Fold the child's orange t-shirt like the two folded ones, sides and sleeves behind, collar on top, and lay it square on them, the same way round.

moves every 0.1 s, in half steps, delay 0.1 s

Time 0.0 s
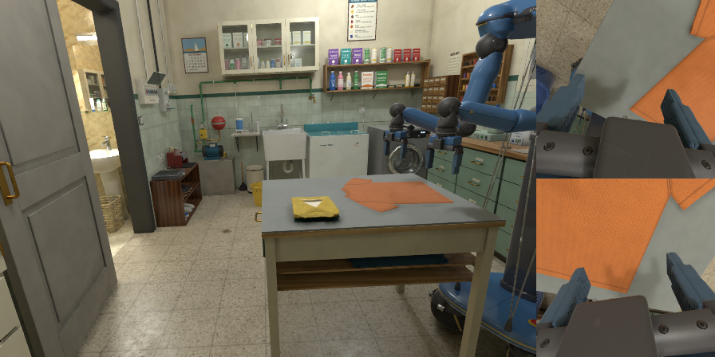C517 R659587608500600500459500591094e735551594 L662581509500600500459500591094e740534499

hold
B501496500
B502485500
B504471501
B505460501
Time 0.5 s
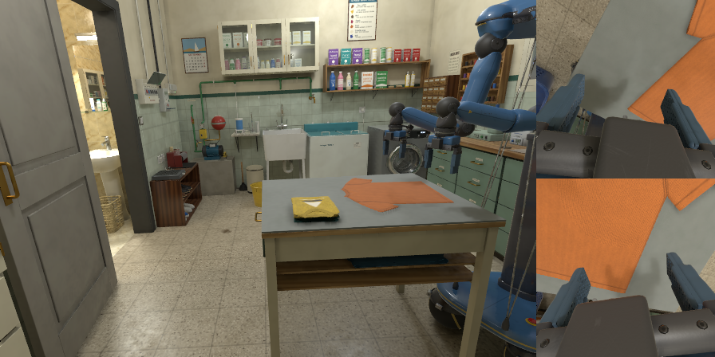C517 R657586612500600501459499591094e732551599 L659581513500600501459499591094e737534504

B506455500
B506455500
B505462501
B504474501
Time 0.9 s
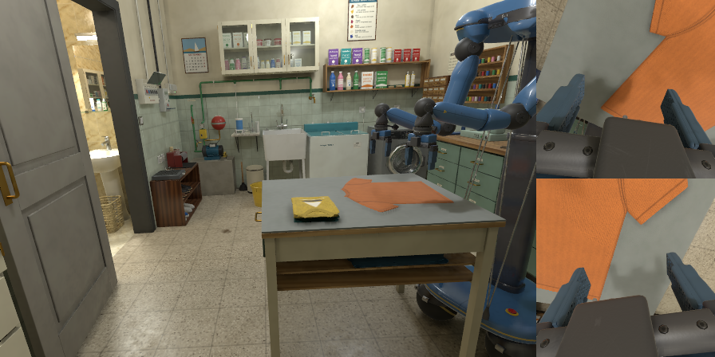C517 R645588631500600499459501591094e721551615 L647581532500600499459501591094e727534521

B502489500
hold
hold
hold
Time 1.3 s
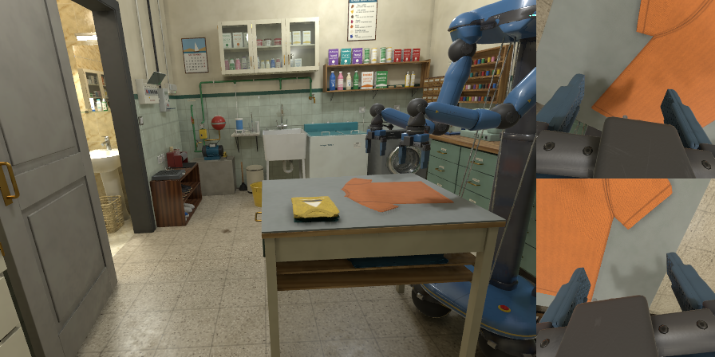C517 R645587631500600500459500591094e720551617 L647581532500600500459500591094e725534523

hold
hold
hold
hold
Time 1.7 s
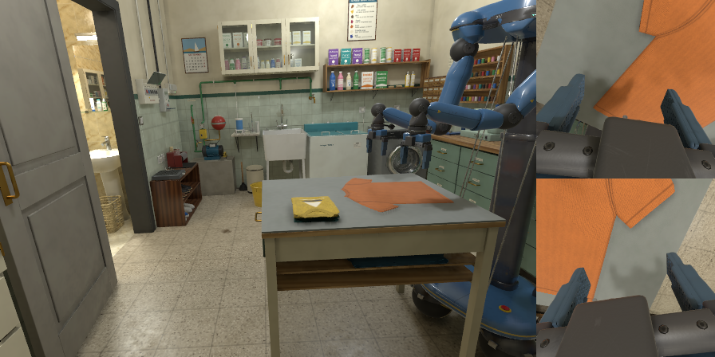C517 R644588632500600500459500591094e720551617 L646581534500600500459500591094e725534523

hold
hold
hold
R500508500e500508500 L501508502e500508500
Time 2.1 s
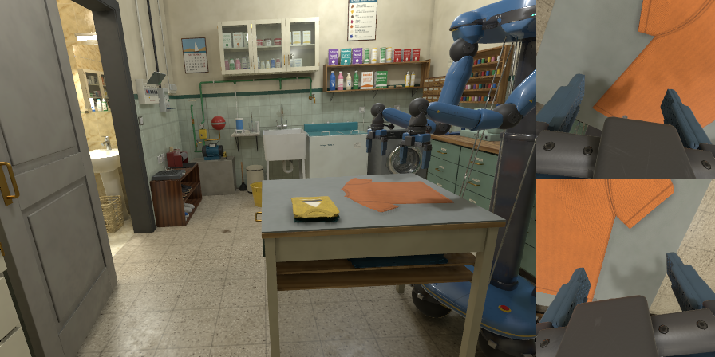C517 R644587631500600500459500591094e720551617 L647581533500600500459500591094e725534523

R499524503e500522500 L499522503e500522500
R499540503e500536500 L499538503e500536500
R500546500e502542499 L498546501e500542500
R502548499e502542499 L499550498e500544500
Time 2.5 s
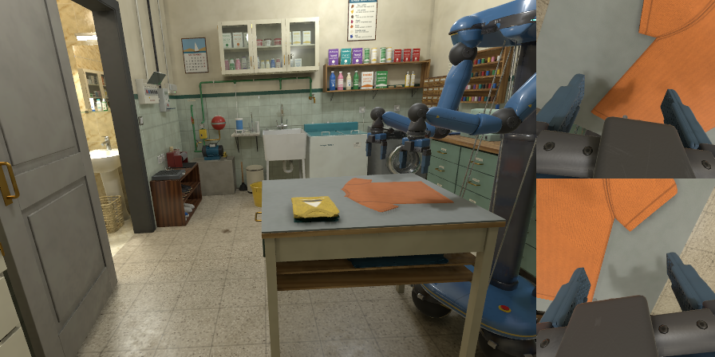C517 R644596632500600500459500591094e720558617 L646590533500600500459500591094e725541523

R502544499e502542499 L501544497e500542500
R500532500e498540501 L502532499e500540500
R500514500e496528501 L501514502e498528501
R500502500 L501502502
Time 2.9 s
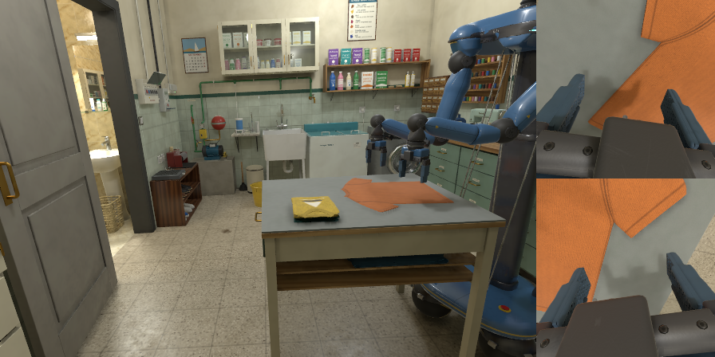C517 R644602632500600500459500591094e720566617 L647596533500600500459500591094e725549523

hold
hold
hold
hold
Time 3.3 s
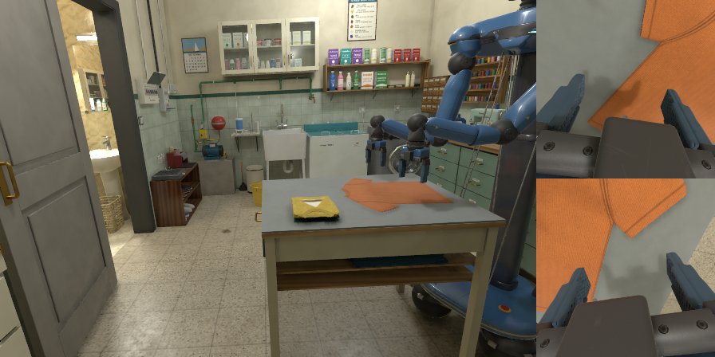C517 R644602632500600500459500591094e720566617 L647596533500600500459500591094e725549523

R500508500e500508500 L500508500e500508500
R500522500e500522500 L500522500e500522500
R500534500e500536500 L500534500e500534500
R500534500e500536500 L500534500e500536500
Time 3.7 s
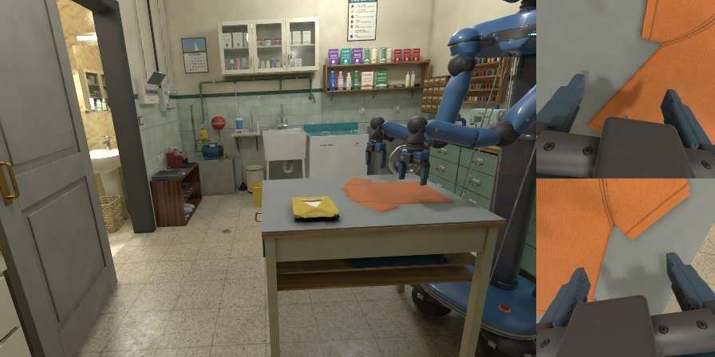C517 R644607632500600500459500591094e720571617 L647601533500600500459500591094e725553523

R500524500e500526500 L500522500e500526500
L500508500
hold
hold
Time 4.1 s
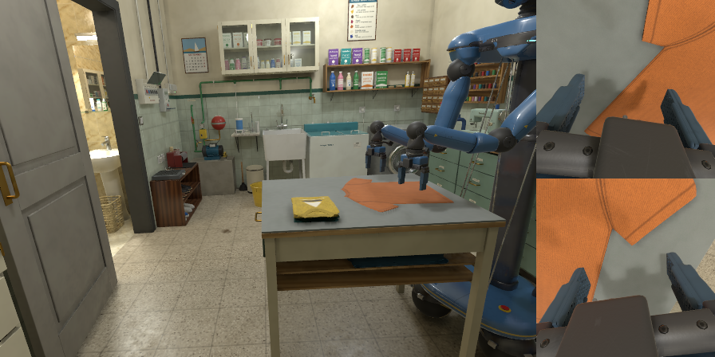C517 R644610632500600500459500591094e720574617 L647604533500600500459500591094e725556523

hold
hold
R495502481500502500460 L507502502500502500460
R489502461500506500460 L516506502500506500460
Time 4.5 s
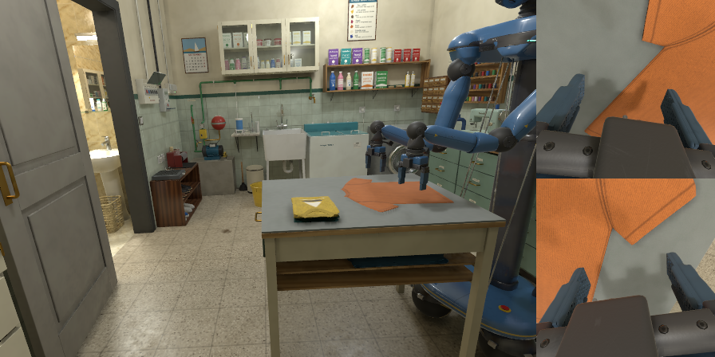C517 R644610630500600500460500591094e720574617 L647604533500600500459500591094e726557523

R485502450501506502460 L521508505500508500460
R483504445499508503500 L524508506500508500460
R482506438499508503460 L526508507500508500464
R480506433499508503500 L529510508500508500500
